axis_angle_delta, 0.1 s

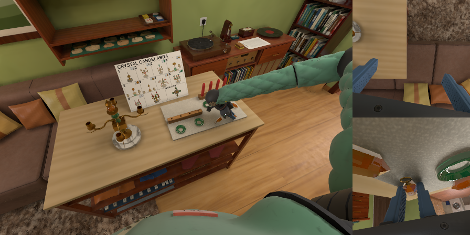R 634 -477 27, -13 -67 -73, 98 -18 0, 20. L 539 597 556, 0 0 -100, 0 100 0, 110. Base. Head -9 50. Camera 136 -68 708, 63 -8 -78, -16 -99 -4

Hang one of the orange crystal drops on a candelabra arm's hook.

right position: 0.0 0.0 0.0; gripper: 0.0
left position: -0.2 0.2 0.1; rotation: -0.17 -0.40 0.90 0.2
base: 0.0 0.0 0.0
